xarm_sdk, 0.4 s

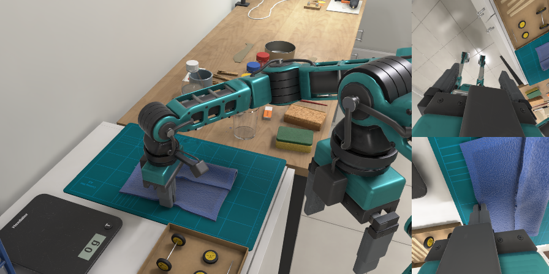R 533 -404 19, -3 -4 -100, -70 -72 5, 5. L 407 -44 240, 0 0 -100, 0 -100 0, 94. Camera 701 217 654, -31 -74 -59, -92 39 0
right.set_servo_cartesian([532.7, -403.7, 18.6, 177.2, -0.1, -44.1])
right.set_gripper_position(44)
left.set_servo_cartesian([406.9, -43.9, 239.9, 179.9, 0.0, 0.1])
left.set_gripper_position(850)

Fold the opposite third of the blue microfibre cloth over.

right.set_servo_cartesian([529.1, -408.2, 14.0, 176.8, 0.2, -44.1])
right.set_gripper_position(49)
left.set_servo_cartesian([407.4, -44.5, 239.6, 180.0, 0.0, 0.1])
